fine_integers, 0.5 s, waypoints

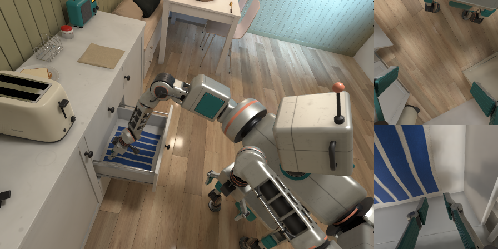R 645 -700 440, 32 -33 -89, 71 70 0, 36. L 488 -79 836, 0 0 -100, 0 100 0, 144. Camera 878 -5 1572, -51 -43 -75, -77 61 17
64489,-70014,43982,10420,24788,-2516,3584,48846,-7934,83605,-7,31408,-15,14399

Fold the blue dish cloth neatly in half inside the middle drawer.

67898,-72676,37253,10401,24756,-2515,3583,48872,-7954,83513,-9,31426,-3,14397
